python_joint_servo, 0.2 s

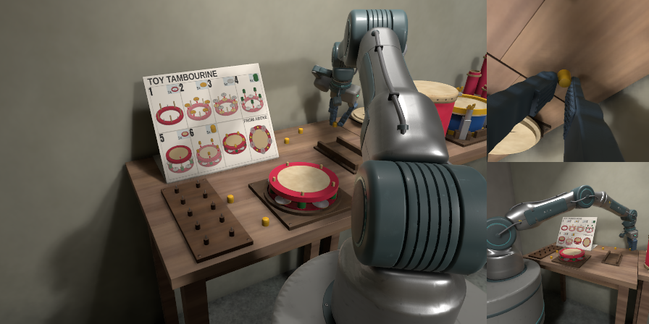R joints 24 65 47 0 51 27, 782 -332 35, 26 -11 -96, 76 64 13, 15. Torso joints 45. Camera -230 273 491, 85 -23 -48, -27 -96 -1
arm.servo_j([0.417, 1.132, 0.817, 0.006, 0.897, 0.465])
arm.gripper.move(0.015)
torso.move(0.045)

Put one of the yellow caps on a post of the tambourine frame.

arm.servo_j([0.413, 1.073, 0.902, 0.001, 0.866, 0.462])
arm.gripper.move(0.014)
